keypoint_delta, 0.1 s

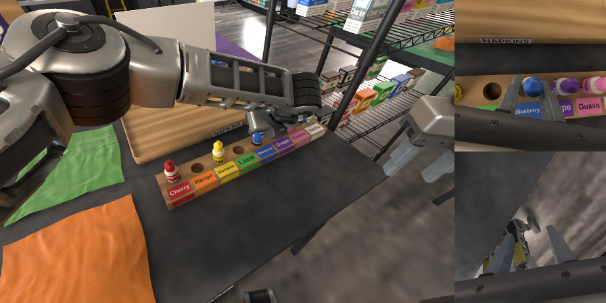R 303 259 192, 0 100 0, 98 0 -21, 49. L 86 345 394, -15 82 55, 96 0 27, 29. Base. Head -8 48. Camera 427, 0 74 67, 100 0 0

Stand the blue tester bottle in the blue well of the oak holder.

L500504500494500498506500502 B500500500 E499499
